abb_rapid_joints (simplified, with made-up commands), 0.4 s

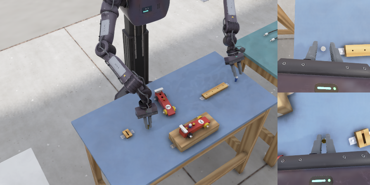R joints 55 32 -47 52 -63 -39 -89, 673 -304 44, 32 -5 -95, -14 -99 0, 11. L joints 76 69 -105 96 -25 -22 -74, 591 360 69, 62 -1 -78, 0 -100 1, 32. Torso joints 812. Base. Camera 1576 -770 1396, -62 29 -73, 44 90 -3
T_ROB_R: MoveAbsJ [55.0,31.6,-47.1,51.7,-63.2,-39.4,-89.0], v10, fine, tool0;
T_ROB_R: g_MoveTo 10.7;
T_ROB_L: MoveAbsJ [75.7,68.9,-104.8,96.3,-24.8,-22.2,-74.1], v10, fine, tool0;
T_ROB_L: g_MoveTo 31.7;
Set_torso [811.8];
Set_base [0.0,0.0,0.0];

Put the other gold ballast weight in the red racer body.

T_ROB_R: MoveAbsJ [52.1,34.7,-43.3,70.9,-78.1,-44.7,-71.6], v200, fine, tool0;
T_ROB_R: g_MoveTo 7.6;
Set_base [-0.1,-0.1,0.0];
